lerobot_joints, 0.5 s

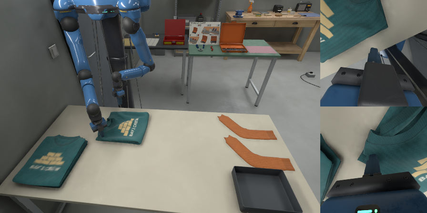R joints -31 29 54 0 -83 -13, 526 53 25, 0 0 -100, -69 72 0, 0. L joints -36 -28 129 0 -98 -3, 241 99 87, 5 -4 -100, -62 -79 0, 0. Torso joints 716. Base. Camera 1286 576 907, -78 -12 -62, -13 99 -3
{"right_j1.pos": -30.9, "right_j2.pos": 29.3, "right_j3.pos": 54.1, "right_j4.pos": 0.3, "right_j5.pos": -83.5, "right_j6.pos": -12.8, "right_grip.pos": 0, "left_j1.pos": -35.6, "left_j2.pos": -27.6, "left_j3.pos": 129.4, "left_j4.pos": 0.3, "left_j5.pos": -97.8, "left_j6.pos": -2.5, "left_grip.pos": 0, "t1.pos": 716.0, "forward.pos": 0.0, "left.pos": 0.0, "turn_left.pos": 0.0}

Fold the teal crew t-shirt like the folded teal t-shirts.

{"right_j1.pos": -29.9, "right_j2.pos": 29.6, "right_j3.pos": 54.1, "right_j4.pos": 0.2, "right_j5.pos": -83.8, "right_j6.pos": -12.8, "right_grip.pos": 0, "left_j1.pos": -35.5, "left_j2.pos": -27.2, "left_j3.pos": 129.1, "left_j4.pos": 0.3, "left_j5.pos": -98.0, "left_j6.pos": -2.1, "left_grip.pos": 0, "t1.pos": 716.0, "forward.pos": 0.0, "left.pos": 0.0, "turn_left.pos": 0.0}
